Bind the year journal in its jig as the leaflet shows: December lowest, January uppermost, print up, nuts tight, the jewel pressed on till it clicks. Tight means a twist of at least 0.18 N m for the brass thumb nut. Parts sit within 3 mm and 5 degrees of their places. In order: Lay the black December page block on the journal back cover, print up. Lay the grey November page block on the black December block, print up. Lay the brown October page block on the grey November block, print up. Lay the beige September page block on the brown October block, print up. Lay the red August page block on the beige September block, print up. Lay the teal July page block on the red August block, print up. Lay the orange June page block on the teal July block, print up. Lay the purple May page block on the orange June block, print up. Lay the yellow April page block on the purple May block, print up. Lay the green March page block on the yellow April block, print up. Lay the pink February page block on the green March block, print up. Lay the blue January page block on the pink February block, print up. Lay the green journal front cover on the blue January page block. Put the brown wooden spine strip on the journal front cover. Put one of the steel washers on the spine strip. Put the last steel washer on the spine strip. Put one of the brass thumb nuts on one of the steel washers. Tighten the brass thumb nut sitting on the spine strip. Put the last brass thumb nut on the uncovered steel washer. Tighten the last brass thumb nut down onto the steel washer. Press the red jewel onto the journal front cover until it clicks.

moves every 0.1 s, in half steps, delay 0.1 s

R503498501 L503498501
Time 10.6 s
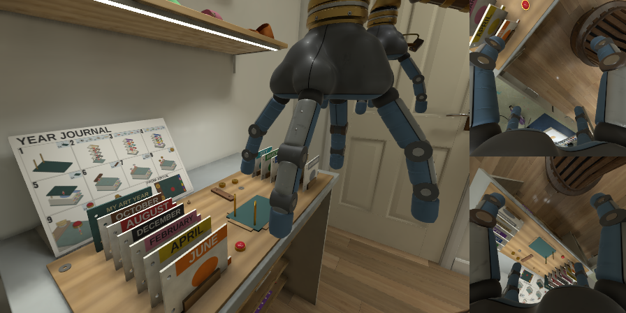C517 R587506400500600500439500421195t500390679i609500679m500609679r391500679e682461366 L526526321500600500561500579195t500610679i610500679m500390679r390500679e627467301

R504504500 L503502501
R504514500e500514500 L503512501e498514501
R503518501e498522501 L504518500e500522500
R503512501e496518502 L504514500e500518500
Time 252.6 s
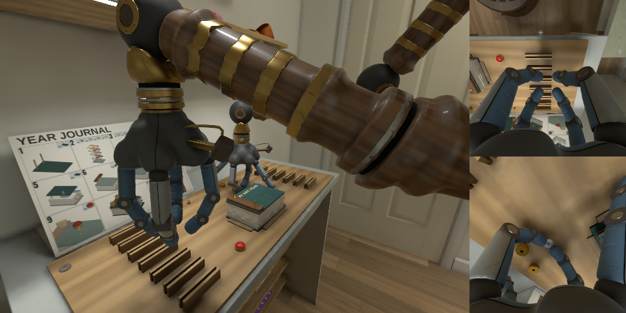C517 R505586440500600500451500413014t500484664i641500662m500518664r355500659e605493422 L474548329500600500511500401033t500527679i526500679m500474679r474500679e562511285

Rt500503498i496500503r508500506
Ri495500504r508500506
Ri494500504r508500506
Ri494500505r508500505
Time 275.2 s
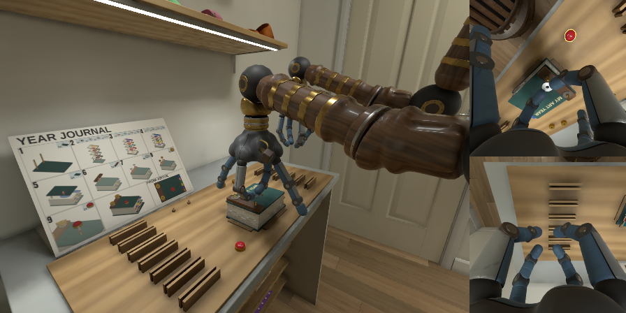C517 R561549470501600500401501488037t500471679i529500678m500528679r471500678e637507406 L512564382500600499438500422015t500517663i629500671m500483663r379500674e565511295

L501510493
L501510497
L501510497
L501514497
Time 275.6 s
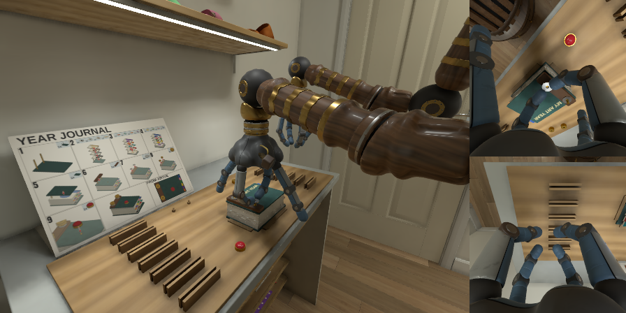C517 R561549470501600500401501488037t500471679i529500678m500528679r471500678e637507406 L512567381500600499438500422015t500517663i629500671m500483663r379500674e565511293

L501516497
L501510497
hold
hold
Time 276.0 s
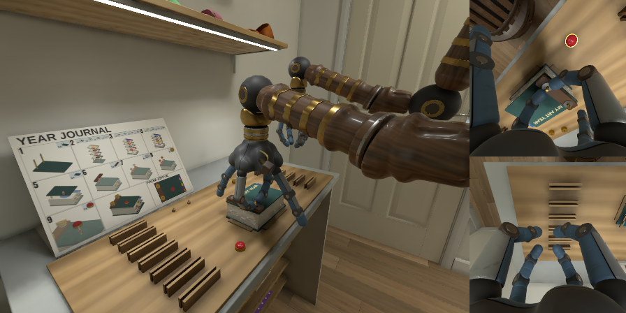C517 R561549470501600500401501488037t500471679i529500678m500528679r471500678e637507406 L512570381500600499438500422015t500517663i629500671m500483663r379500674e565511293

hold
Lt500498499m499502498
L501498497t500499500m500501500
Lt500501500m500499500
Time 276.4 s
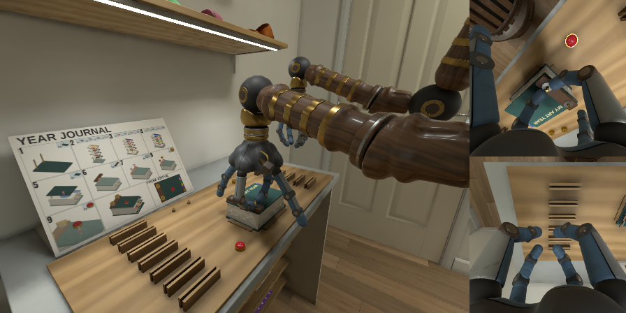C517 R561549470501600500401501488037t500471679i529500678m500528679r471500678e637507406 L512570381500600499438500422015t500517663i629500671m500483663r379500674e565511292

Lt500502500m500498500
Lt500503500m500497500
Lt500507500i508500494m500492500r488500493
Li511500492r484500490
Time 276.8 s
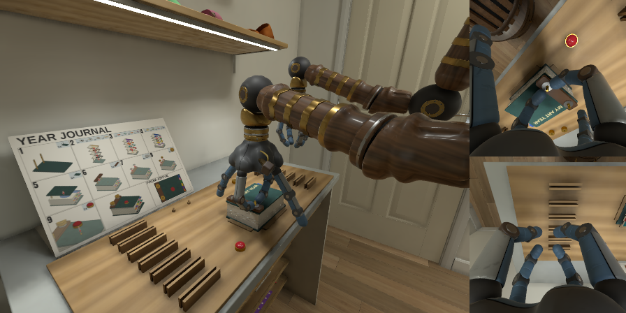C517 R561549470501600500401501488037t500471679i529500678m500528679r471500678e637507406 L512570381500600499438500422018t500519663i629500671m500481663r379500674e565511292

Lt500505500i511500491r484500490
Lt500502500i509500492r488500491
Li506500494r491500493
Li505500496r494500495
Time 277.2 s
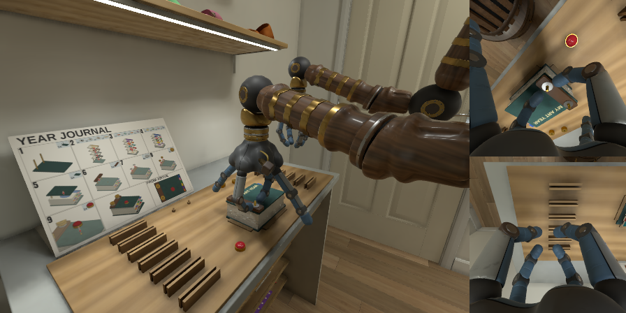C517 R561549470501600500401501488037t500471679i529500678m500528679r471500678e637507406 L512570381500600499438500422031t500526663i641500662m500474663r361500663e565511292

L501496497r496500497
L501492497r498500498
L501488497
L499474498
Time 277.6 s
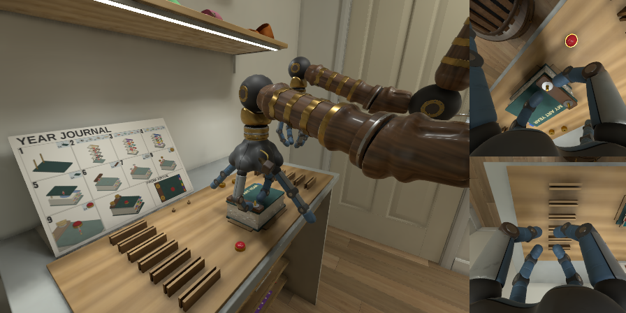C517 R561549470501600500401501488037t500471679i529500678m500528679r471500678e637507406 L512569381500600499438500422032t500526663i646500657m500474663r355500658e565511292

L499454498
L501454497
L501476497
L501494497500500500500
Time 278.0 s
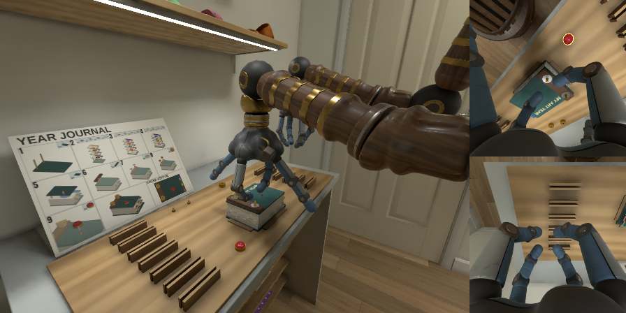C517 R561549470501600500401501488037t500471679i529500678m500528679r471500678e637507406 L512561381500600500438500422032t500526663i646500658m500474663r354500657e565511293

hold
hold
R484500491500492500500 L494482494500498500500t500503500m500497500
R462504484500480500500 L484466488500494500500
R440506477500466500500 L462466471500484500500
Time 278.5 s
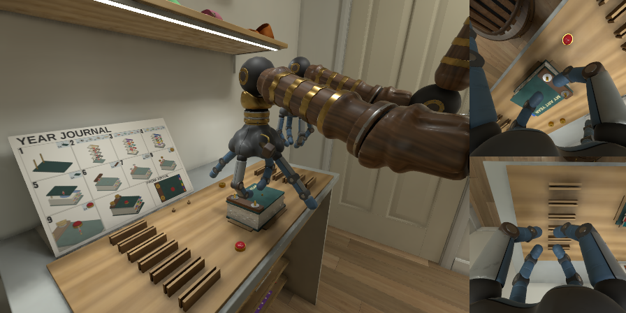C517 R559549470501600500401501486037t500471679i529500678m500528679r471500678e637507406 L511559380500600500438500421033t500527663i646500658m500474663r354500657e565511294

R425508474501458502500 L441474452500474500500
R413510469501454502500e472478549 L429482443500470500500
R411510468501450502500 L425488440500468500500
R412510468500450500500 L425492440500468500500
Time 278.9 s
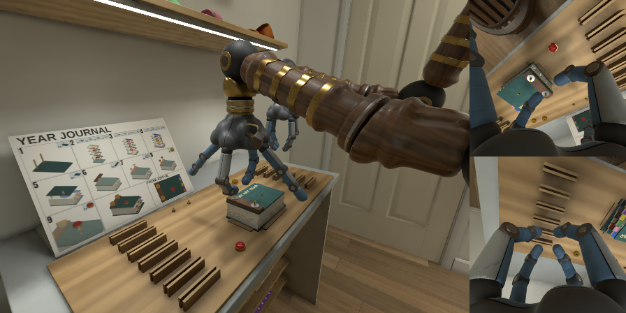C517 R543551465501600500410501457037t500471679i529500679m500528679r471500678e632503415 L500553372500600500453500412038t500529663i646500658m500471663r354500657e563511294

R412510468498450501500 L424492439500468500500
R411510468499450503500 L424490439498468501500
R411512468500450504500 L425490440498468501500
R411514468499450503500 L425492440499468503500e479494525
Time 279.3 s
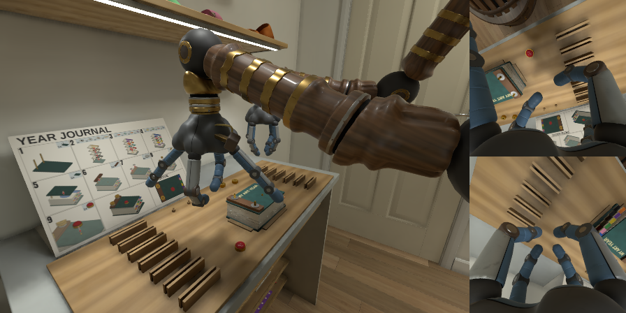C517 R524554458502600500432501427037t500471679i529500679m500528679r471500678e621497425 L483552359501600500476500403038t500529663i646500658m500471663r354500657e560510295

R413514469499452503500 L425492440499468503500
R419512471499454503500 L432490445500470500500
R427512473499458503500 L438492447498472501500
R444508480500468504500 L451494460499478503500
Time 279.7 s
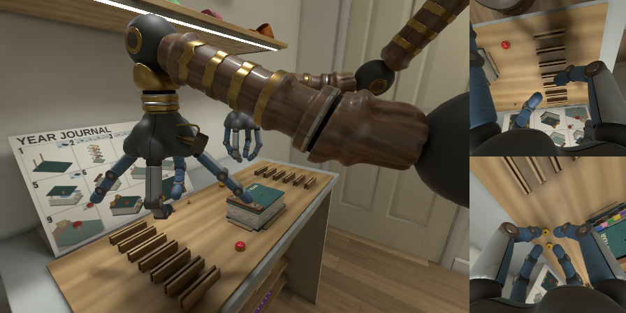C517 R504558452502600500463501407037t500471679i529500679m500528679r471500678e606488431 L466550346501600500500500400038t500529663i646500658m500471663r354500657e554509299

R466504487500480504500 L468494474499486503500
R486500494499490503500 L486494487
R496498497 L497496495498498501500
hold
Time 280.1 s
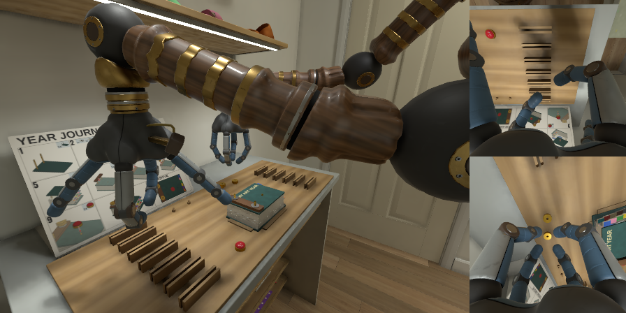C517 R495560449501600500480500402037t500471679i529500679m500528679r471500679e598483432 L458549340501600500511500401038t500529663i646500658m500471663r354500657e551508302

hold
hold
hold
hold
L505498502
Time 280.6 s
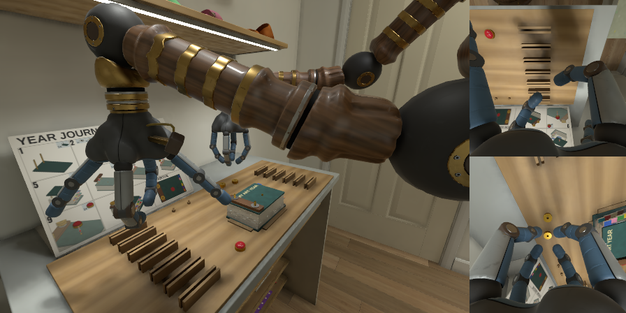C517 R495560449501600500480500402037t500471679i529500679m500528679r471500679e598483432 L458549340500600499511499401038t500529663i646500658m500471663r354500657e551508302

hold
hold
hold
R508518502
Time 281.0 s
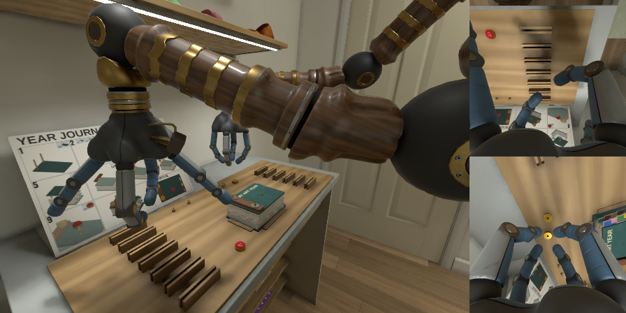C517 R495560449500600500480500402037t500471679i529500679m500528679r471500679e598483432 L458549340500600499511499401038t500529663i646500658m500471663r354500657e551508302

R514538506501498502500
R521556509
R522564511
R517562507
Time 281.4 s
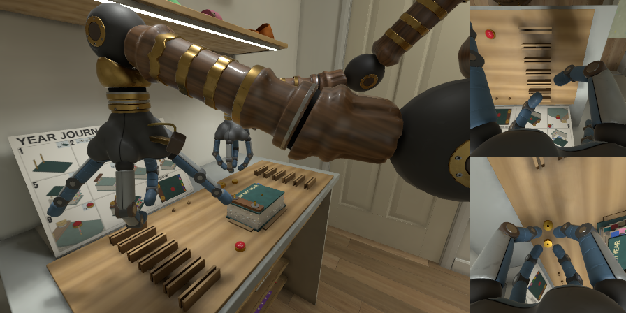C517 R498569451500600500481500402037t500471679i529500679m500528679r471500679e600485431 L458549340500600499511499401038t500529663i646500658m500471663r354500657e551508302

R509550504
R504534500
R504522498
R502514499
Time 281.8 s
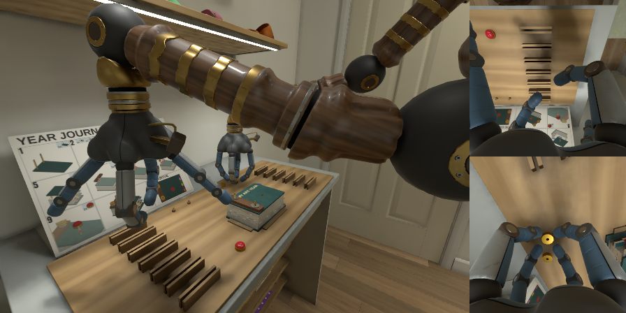C517 R499579451500600500481500402037t500471679i529500679m500528679r471500679e599486429 L458549340500600499511499401038t500529663i646500658m500471663r354500657e551508302

R503508501
hold
R502498499
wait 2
Rt500505500i496500500m500495500r504500500
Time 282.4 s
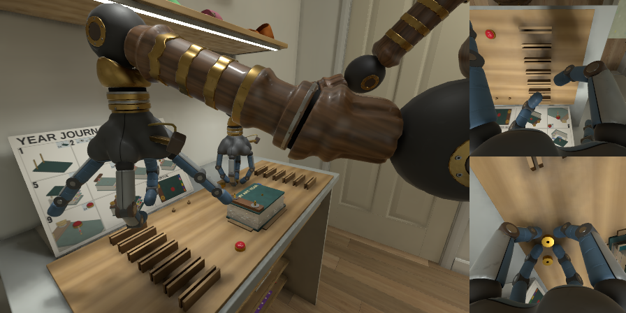C517 R499581452500600500481500402037t500471679i529500679m500528679r471500679e599486428 L458549340500600499511499401038t500529663i646500658m500471663r354500657e551508302

hold
Rt500506500i495500500m500495500r505500500
Rt500505500i495500500m500495500r505500500
Rt500505500i495500500m500495500r505500500
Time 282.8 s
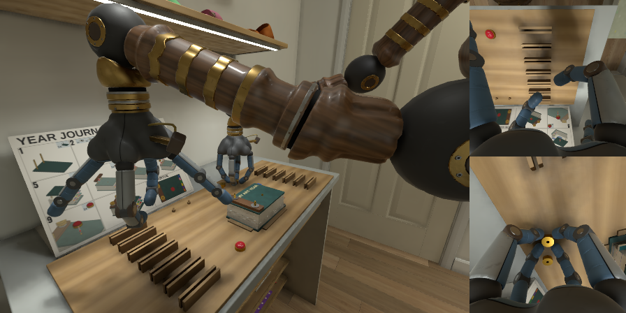C517 R499581452500600500481500402026t500477679i524500679m500523679r476500679e599486428 L458549340500600499511499401038t500529663i646500658m500471663r354500657e551508302

Rt500506500i495500500m500495500r505500500
Rt500500499i495500500m500500499r505500500
Rt500505497i494500497m500492496r506500497
Rt500510494i488500493m500485492r512500493
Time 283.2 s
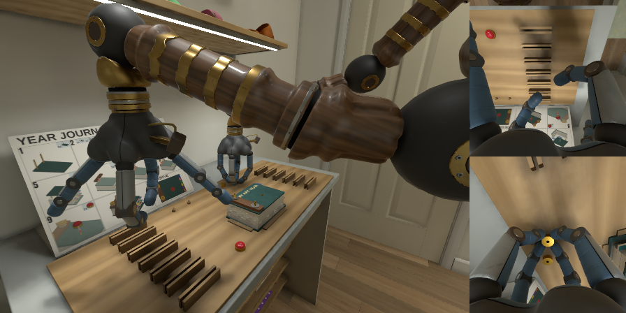C517 R499581452500600500481500402023t500479680i521500680m500522680r479500680e599486428 L458549340500600499511499401038t500529663i646500658m500471663r354500657e551508302

Rt500514493i483500489m500480489r517500489
hold
Rm499482490
Rr515499492
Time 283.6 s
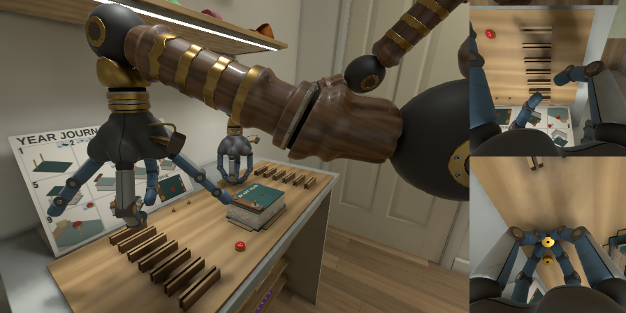C517 R499581452500600500481500402019t500481679i520499678m502520679r481501678e599486428 L458549340500600499511499401038t500529663i646500658m500471663r354500657e551508302

Ri483502491r515498492
hold
hold
R502490499m497482491r515497492
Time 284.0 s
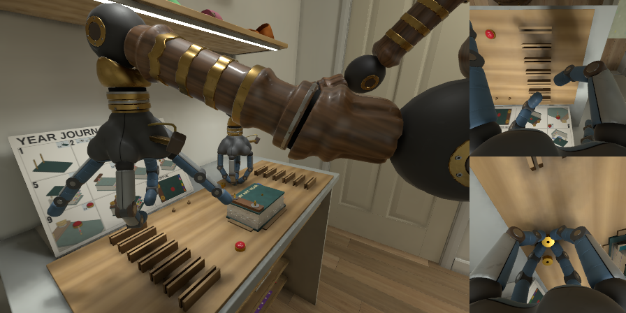C517 R499581452500600500481500402019t500481679i520499678m502520679r481501678e599486428 L458549340500600499511499401038t500529663i646500658m500471663r354500657e551508302

R502482499
R504476498
R504470498
R502460499e501492515
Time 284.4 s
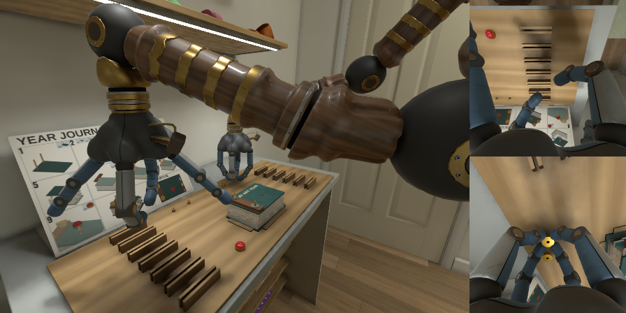C517 R500578451500600500481500402019t500481679i520499678m501520679r481501678e600486428 L458549340500600499511499401038t500529663i646500658m500471663r354500657e551508302

R504448498i483503491m497482490e502490517
R502428490500494500500
R500416475500486500500
R501432443499468498500
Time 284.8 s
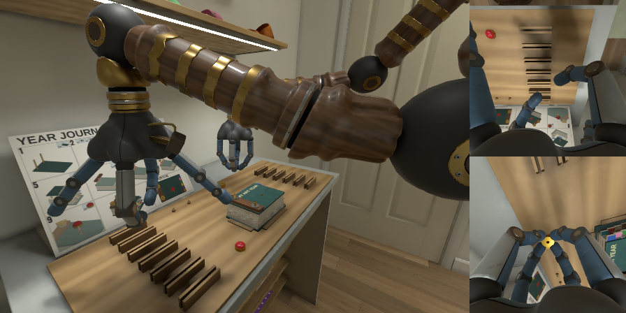C517 R499564450499600501484500401019t500481679i520500678m500520679r480500678e603486431 L458549340500600499511499401038t500529663i646500658m500471663r354500657e551508302

R503460412499452498500
R503484396499442498500
R503496392499440498500
R501500391499440498500
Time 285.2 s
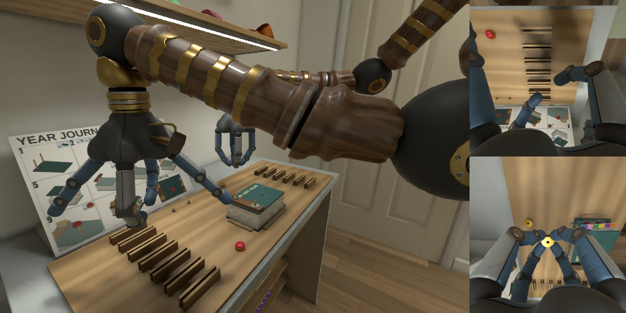C517 R500557431499600501520501402019t500481679i520500678m500520679r480500678e605488430 L458549340500600499511499401038t500529663i646500658m500471663r354500657e551508302

R501502391499440498500
R502502394499440498500
R502504394497440499500
R504506398497442499500
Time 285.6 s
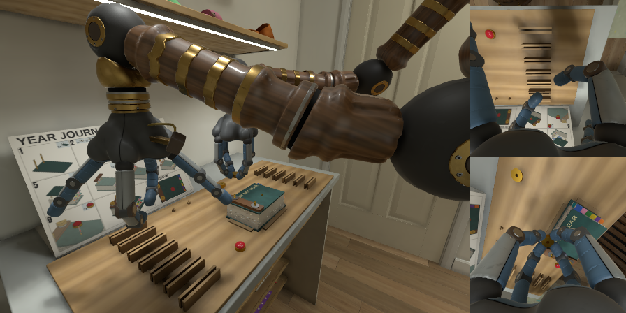C517 R499558408500600501562500421019t500481679i520500678m500520679r480500678e603489426 L458549340500600499511499401038t500529663i646500658m500471663r354500657e551508302

R504506405498448501500
R501506429498462501500
R501504456500474500500e479490500
R504500478500486500500
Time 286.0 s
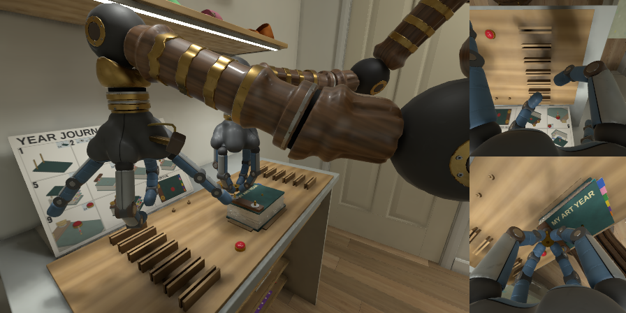C517 R499559390500600501585500447019t500481679i520500678m500520679r480500678e599489423 L458549340500600499511499401038t500529663i646500658m500471663r354500657e551508302

R504500491
R504498498497500499500
hold
hold
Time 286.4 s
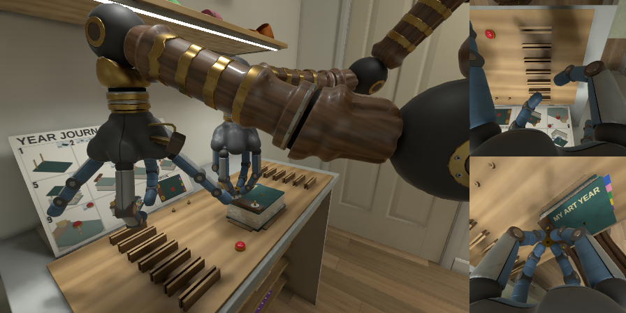C517 R500560388501600500587499451019t500481679i520500678m500520679r480500678e597488423 L458549340500600499511499401038t500529663i646500658m500471663r354500657e551508302

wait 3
R503498501
R504498503
hold
hold
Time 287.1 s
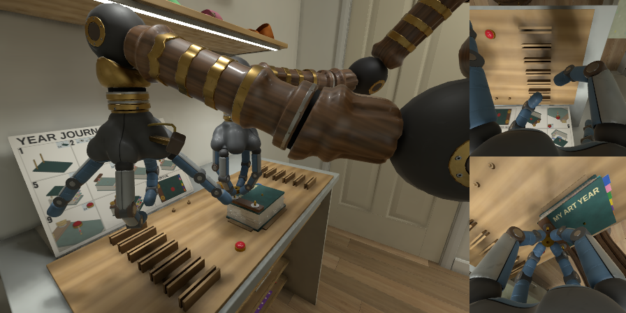C517 R500560388501600500587499451019t500481679i520500678m500520679r480500678e597488423 L458549340500600499511499401038t500529663i646500658m500471663r354500657e551508302

hold
R503500501501488502500
R502500504501474502500
R499500507500460500500
R498502510500448500500
